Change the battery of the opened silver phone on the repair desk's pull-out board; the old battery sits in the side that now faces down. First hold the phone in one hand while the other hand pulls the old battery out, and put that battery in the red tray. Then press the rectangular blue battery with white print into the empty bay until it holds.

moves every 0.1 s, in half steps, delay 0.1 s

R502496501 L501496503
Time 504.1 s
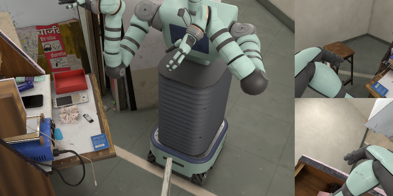C542 R417652563412492453452514587081t513490603i518589604m503590605e464725551 L519672493429570504503498600081t513510603i518411604m503410605e591678468

R502488504e507496500 L502490504e511488502
R504472508499500502500e519480501 L505472506499500502500e533452508
R506454509e526466508 L506452509e537438513
R507446507e527456514 L504444508e510464517
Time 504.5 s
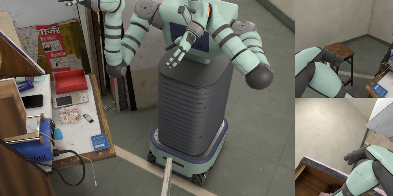C542 R417647564412491453452514587081t513490603i518589604m503590605e466722550 L519668493429570503503498600081t513510603i518411604m503410605e595672468

R504446505e524456514 L502446504e487494515
R498456499e522464517 L500458500e480510515
R496466495e521472522 L498466496e479516517
R496476495e521482529 L498476496e479524520
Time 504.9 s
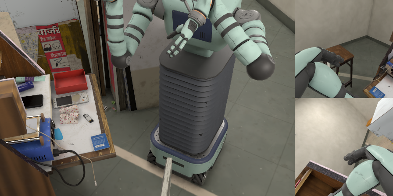C542 R417637564412491453452514587081t513490603i518589604m503590605e471711552 L519657494429570504503498600081t513510603i518411604m503410605e595666472

R498490496501500498500e519496525 L498492499500500500500e484528516
Re511504512 L500500500e492520509
R502500501 Le493512503
hold
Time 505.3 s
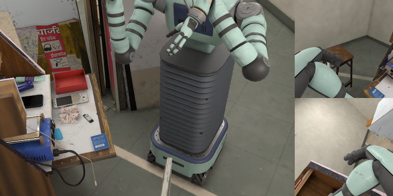C542 R417635564412492453452514587081t513490603i518589604m503590605e475709557 L519656493429570504503498600081t513510603i518411604m503410605e593670475

hold
E502500
E516496
E538491
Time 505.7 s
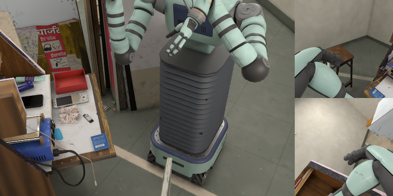C542 R417635563412492453452514587081t513490603i518589604m503590605e475709556 L519656493429570504503498600081t513510603i518411604m503410605e592670475

E553487
E548489
hold
hold
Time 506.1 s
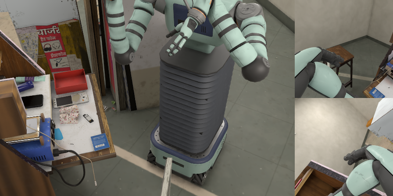C542 R417635563412492453452514587081t513490603i518589604m503590605e475709556 L519656493429570504503498600081t513510603i518411604m503410605e592670475

hold
hold
hold
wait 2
R503518497508512512500e476548559
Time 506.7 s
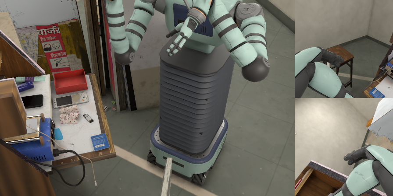C542 R417635563412492453452514587081t513490603i518589604m503590605e475709556 L519656493429570504503498600081t513510603i518411604m503410605e592670475

R505540490516522526500e467586611
R502558487523526536500e488594630
R502566484528528542500e499582639
R503568483531524548500e494560646
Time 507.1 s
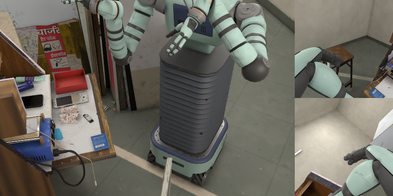C542 R417645561408479466467493594081t513490603i518589604m503590605e471723575 L519656493429570504503498600081t513510603i518411604m503410605e593670475

R503570483534518551500e486538642
R502570484537512548500e482518632
R500568486540506548500e477500618
R502566487540502548500e474486607
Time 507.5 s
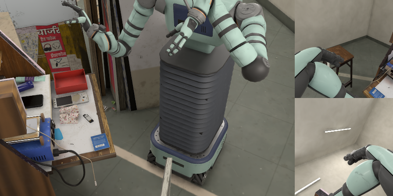C542 R418660557417454469488459591081t513490603i518589604m503590605e469733605 L519655493429570504503498600081t513510603i518411604m503410605e592670475

R500566489541498547500e470476594
R502562490544494541500e468466585
R502560490547490538500
R500556492547488535500
